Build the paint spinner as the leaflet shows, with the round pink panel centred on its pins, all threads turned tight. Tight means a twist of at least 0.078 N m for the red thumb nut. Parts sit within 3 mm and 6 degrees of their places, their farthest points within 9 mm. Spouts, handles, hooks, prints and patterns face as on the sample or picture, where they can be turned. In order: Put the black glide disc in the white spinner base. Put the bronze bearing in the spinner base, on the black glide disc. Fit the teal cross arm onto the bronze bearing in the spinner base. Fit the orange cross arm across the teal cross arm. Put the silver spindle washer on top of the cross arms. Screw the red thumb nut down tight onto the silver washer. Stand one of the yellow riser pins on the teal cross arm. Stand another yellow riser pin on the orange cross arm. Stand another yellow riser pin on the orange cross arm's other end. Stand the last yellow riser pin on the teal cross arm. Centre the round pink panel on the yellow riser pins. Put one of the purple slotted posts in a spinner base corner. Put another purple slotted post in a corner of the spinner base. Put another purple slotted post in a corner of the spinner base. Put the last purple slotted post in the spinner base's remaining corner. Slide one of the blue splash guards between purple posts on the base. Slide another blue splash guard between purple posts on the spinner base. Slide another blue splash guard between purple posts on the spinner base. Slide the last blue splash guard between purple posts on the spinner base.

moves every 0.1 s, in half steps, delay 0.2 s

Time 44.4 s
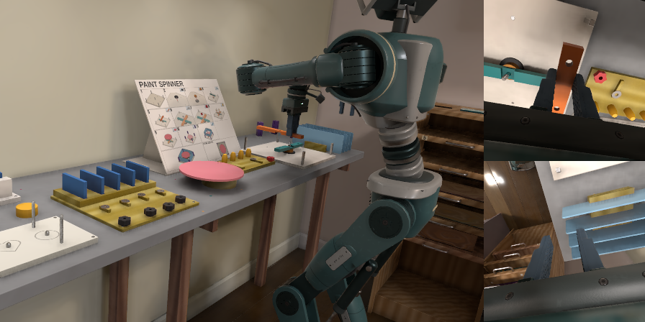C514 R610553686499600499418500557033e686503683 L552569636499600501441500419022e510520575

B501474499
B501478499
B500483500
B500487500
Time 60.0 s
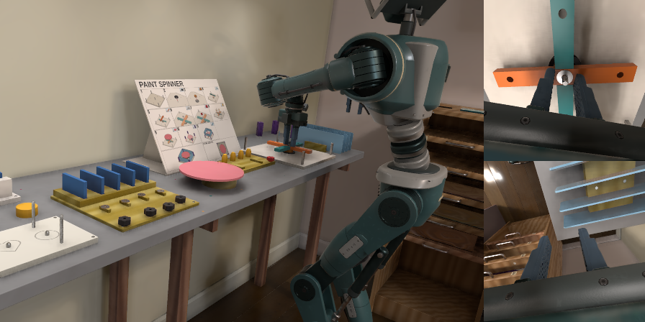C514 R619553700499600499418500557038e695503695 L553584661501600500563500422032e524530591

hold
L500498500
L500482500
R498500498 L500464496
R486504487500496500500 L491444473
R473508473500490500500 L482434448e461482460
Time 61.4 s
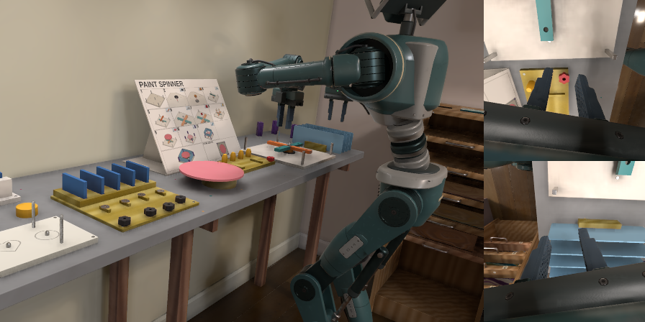C514 R594561676501600500404501530038e659505712 L540561626500600501563501422032e504519559

R428522432498476500500e381512499 L465484403
R428522432500474500500 L463486404
R426520432500474502500 L463488404
R428522432500476502500 L465488403
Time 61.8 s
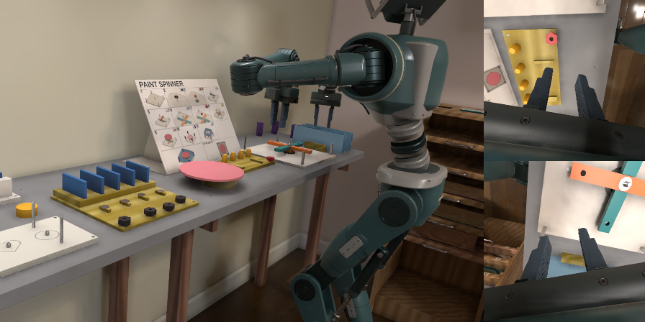C514 R578566661501600500401501511038e633509712 L532558605500600501563501422032e502516536

R428522432500476502500 L465488403
R428522430500474500500 L463490404
R426522432498474500500 L463492406
R426522432498476502500 L465492403
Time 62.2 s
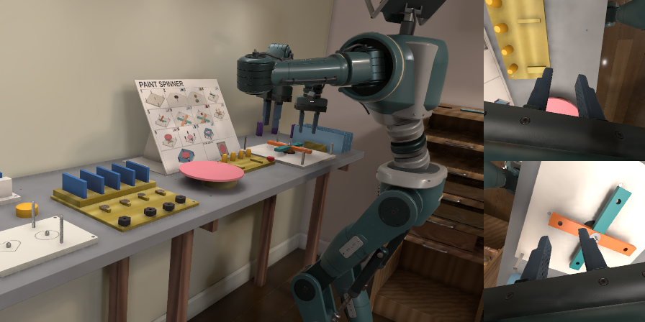C514 R562571646501600501400501492038e609513703 L524555584500600501563501422032e508512510

R428520432500476502500 L465492403
R428520432500474500500 L463492404
R428522432500474500500 L463494404
R430522435500476502500 L465496409
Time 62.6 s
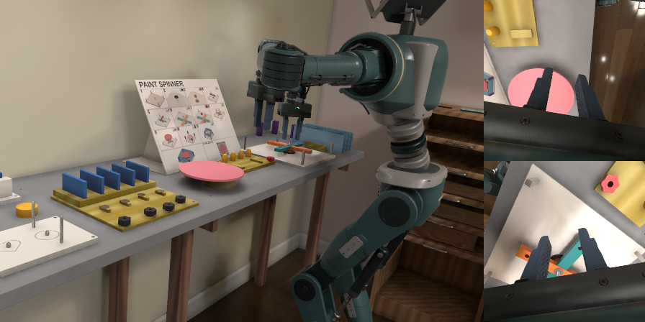C514 R545576631501600501404501473038e591516690 L516554563500600501563501422032e523505487

R446514450498482502500 L472496429
R462510468498488502500 L480498452
R480506486 L491500477
hold
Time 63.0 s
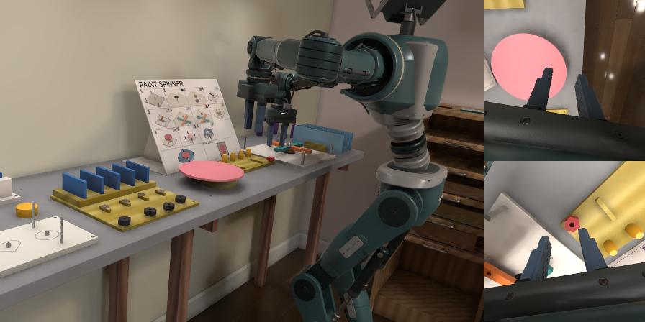C514 R533579620500600501409500459038e581517677 L509553547501600501563501422032e537499476

hold
R500500502500500500500 L500500500
R500500500
R500502500
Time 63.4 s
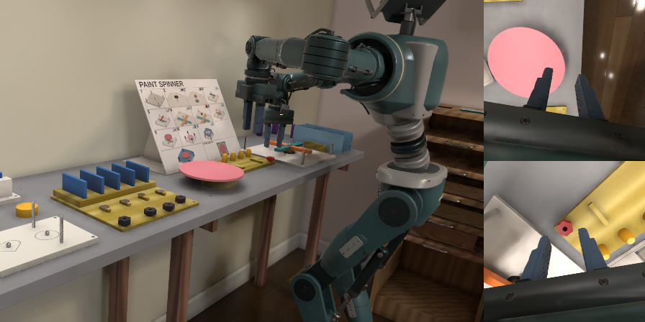C514 R532580620499600501409500459038e581518676 L509553546501600501563500422032e538499476

R500514502
R498530504
R498542504
R498544502
R498538500
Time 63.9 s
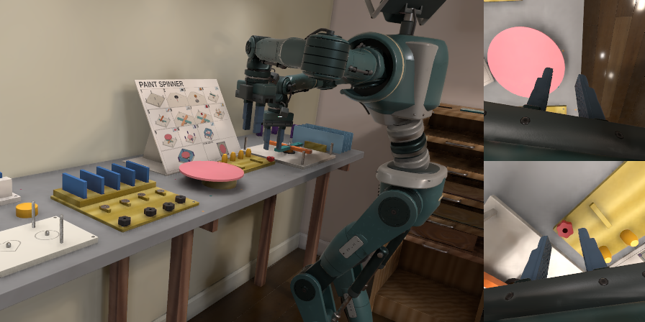C514 R532584620500600501409500459038e581520676 L509553546500600501563500422032e538499476

R500526498
R500512500
hold
R500500500
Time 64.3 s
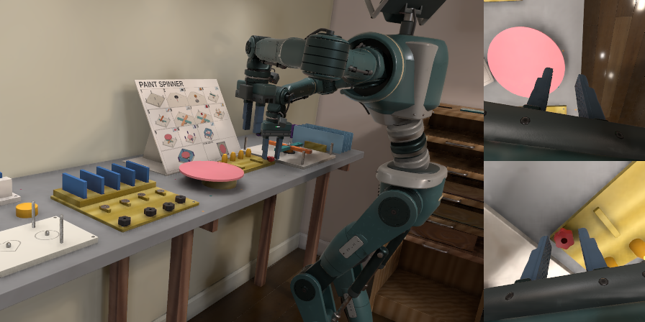C514 R532591620500600501409500459038e582523675 L509553546500600501563500422032e538499476

hold
R500500500500502500478
hold
hold
hold
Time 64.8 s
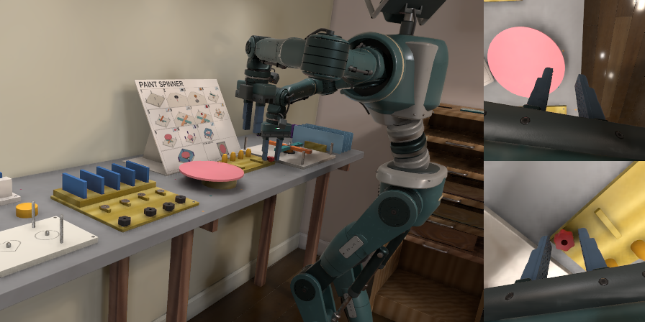C514 R532591620499600501409500460027e582523675 L509553546500600501563500422032e538499476

hold
hold
R502482504500494500500
R505464509500488500500
R511456523500480500500
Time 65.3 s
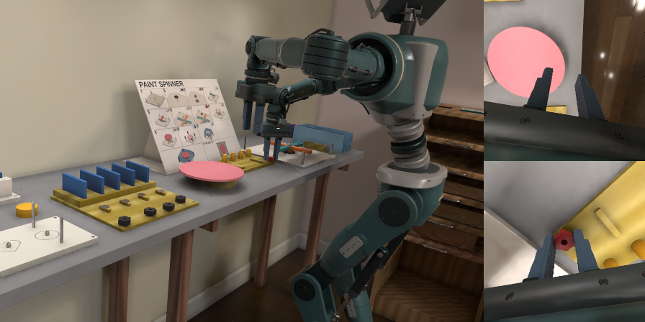C514 R532591620500600501409500459026e582522675 L509553546500600501563500422032e538499476

R518456538500470500500
R524464548500464500500
R526474551500464500500
R526480551500464498500
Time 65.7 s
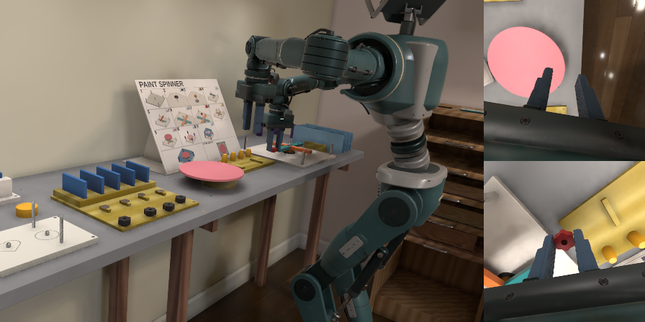C514 R535582627499600501418500443026e586517683 L509553546500600501563500422032e538499476

R526484551500464498500
R526488549500464500500
R526490551502464500500
R526492551502464500500
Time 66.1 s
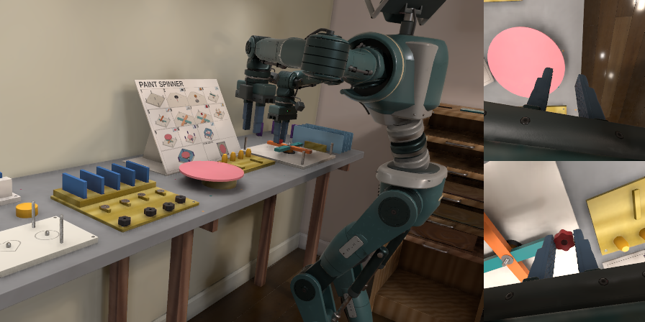C514 R541577638500600500436500423026e594513693 L509553546501600501563500422032e538499476

R526494551500464498500
R526496551500464498500
R526498551500464500500
R526502551500464500500
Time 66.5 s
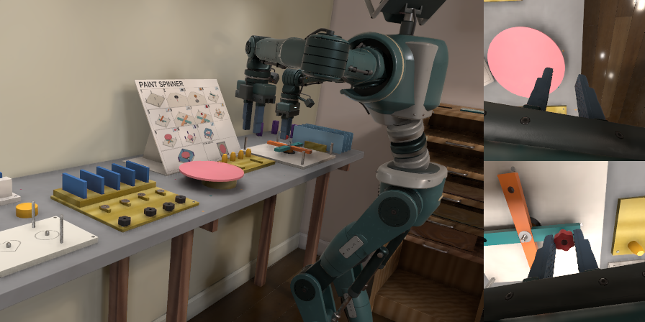C514 R547576649500600500460500408026e603511700 L509553546500600501563500422032e538499476

R524506550500466500500
R516514534500476498500
R510520519502486498500
R505516507502492500500
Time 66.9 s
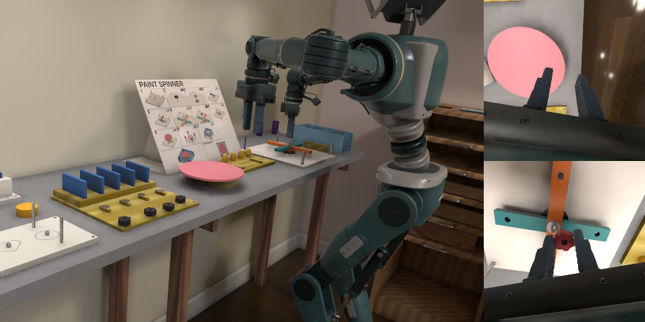C514 R552576660500600500485500401026e611511705 L509553546500600501563500422032e538499476

hold
hold
hold
R498500500500494500500
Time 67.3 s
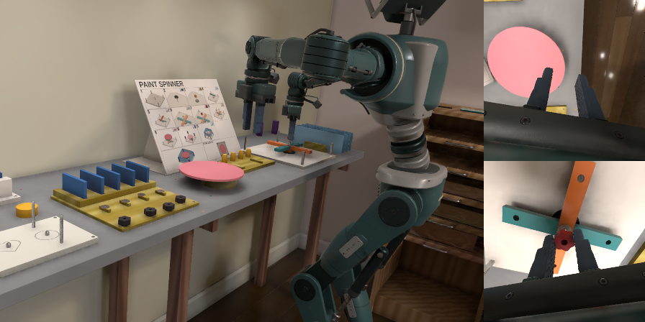C514 R553579661500600501490501401026e612511705 L509553546500600501563500422032e538499476

R498500500500486500500
R500500500498478500500
R500502500498470500500
R500502500500466500500
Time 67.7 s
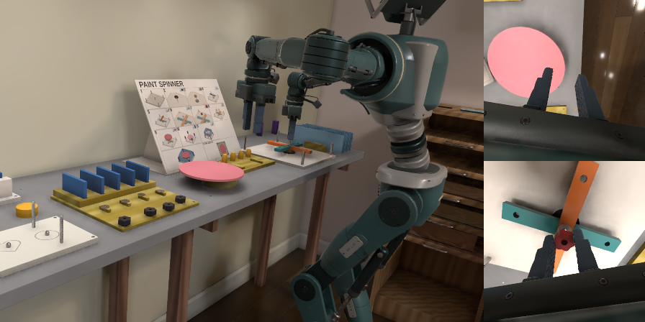C514 R553579661500600500500500400026e612511705 L509553546500600501563500422032e538499476

R500502500500466500500
R500502500500464500500
R500502502500466500500
R498500502500468502500
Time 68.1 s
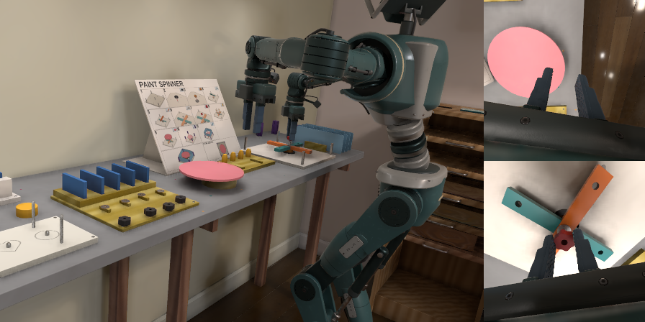C514 R553580661501600500526500403026e612511705 L509553546500600501563500422032e538499476

R498502500500472502500
R500508500500484500500
R500512500500494500500
R500516500500498500500
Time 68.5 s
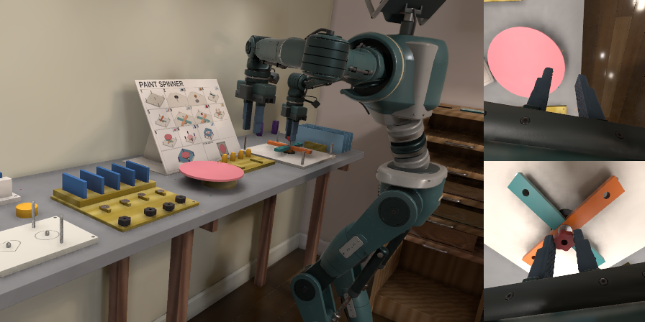C514 R553580661500600500544500410026e612511705 L509553546500600501563500422032e538499476

R500518500
R500510500
hold
hold
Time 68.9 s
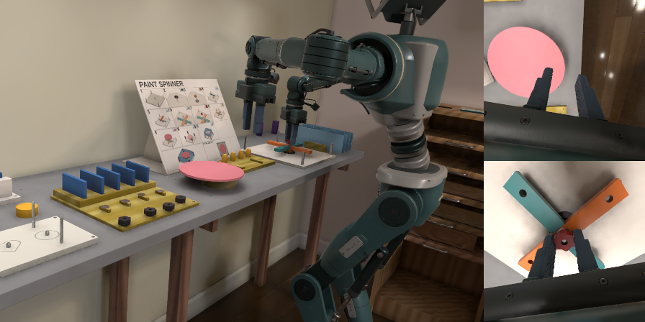C514 R553583661500600500545500411026e612512705 L509553546500600501563501422032e538499476

R498504502500544500500
R498504502500588500500e500502500
R498504502500602500500
R498504502502604500500
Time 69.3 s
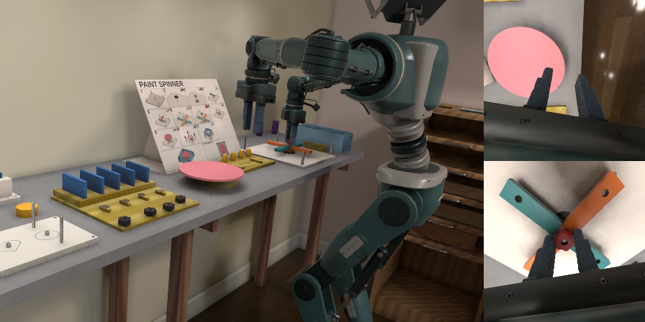C514 R553583661500600500515500401026e612513705 L509553546500600501563500422032e538499476

R500504502502604500500
R498504502500606500500
R498504502500606500500
R500502502500604500500
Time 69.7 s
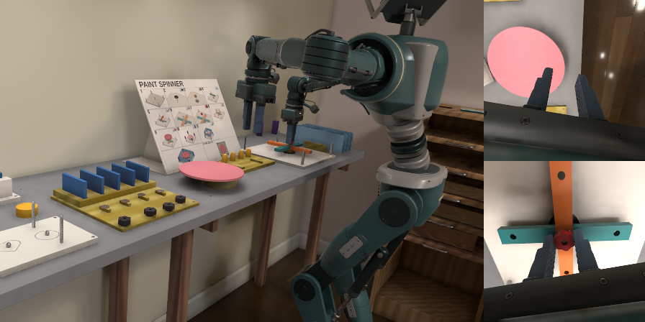C514 R553583661500600500442500419026e612515705 L509553546500600501563500422032e538499476

R500502502500604500500
R500502502502606498500
R500502502500606498500
R500502502500604500500
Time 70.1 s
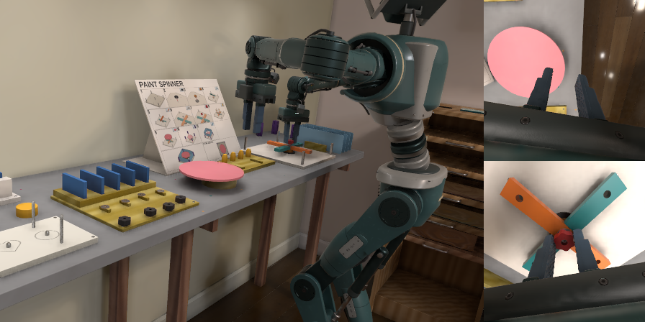C514 R553583661500600500401500483026e613517704 L509553546500600501563500422032e538499476

R500502504500604500500
R500502504500604498500
R500502504500604498500e500506498
R500502504500604500500
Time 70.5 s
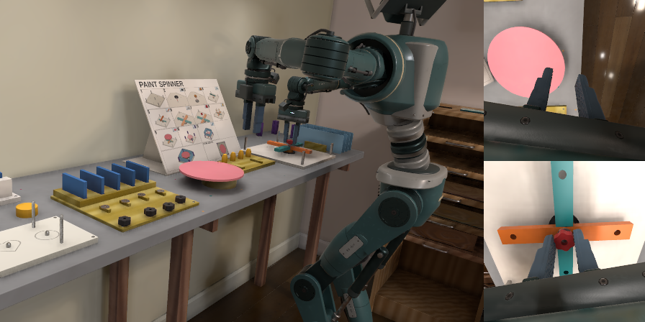C514 R553583661500600500424500565026e614520704 L509553546500600501563501422032e538499476

R500502504500604498500
R500502504500604498500
R500502504500604500500
R500500504500606500500
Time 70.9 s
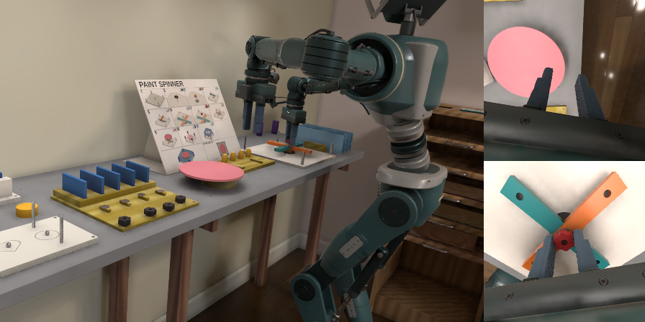C514 R553583661500600500482500598026e614522704 L509553546500600501563501422032e538499476

R500500504500606498500
R500500504500604498500
R500500504500604500500
R500500504502604500500
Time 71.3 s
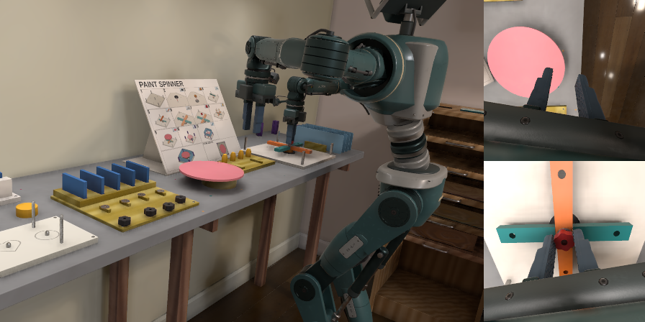C514 R553583661500600500556500583026e615526703 L509553546500600501563500422032e538499476

R500500504500604500500
R500500504500604500500
R501500506502604498500e502508498
R501500506502604498500
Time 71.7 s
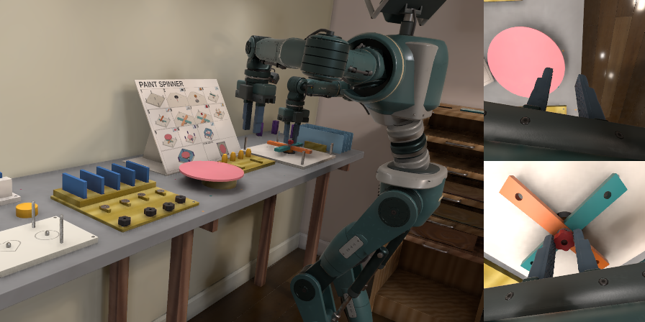C514 R553583661500600500598500519026e616530702 L509553546500600501563500422032e538499476

R501500506502604500500
R501500506502598500500
R501500506500562498500
R501500506500524498500
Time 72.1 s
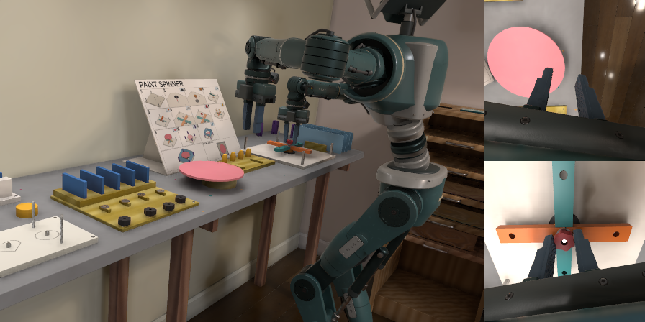C514 R553583661500600500585500447026e616533701 L509553546500600501563500422032e538499476

hold
hold
R501500506502500500510
R501500506502500500507
